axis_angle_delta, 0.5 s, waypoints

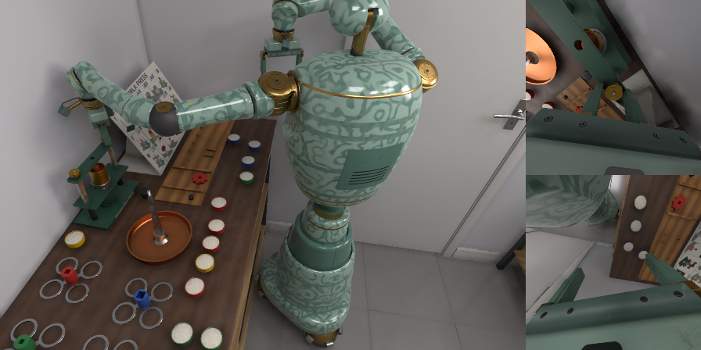R 236 158 374, 0 -1 -100, 0 100 -1, 110. L 209 754 223, -1 -2 -100, 97 25 -1, 37. Base. Camera -792 538 892, 71 -23 -67, -28 -96 4

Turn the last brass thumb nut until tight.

right position: 0.0 0.0 0.0
left position: 0.0 0.1 -0.1; rotation: 0.00 0.00 1.00 44.2
base: 0.0 0.0 0.0
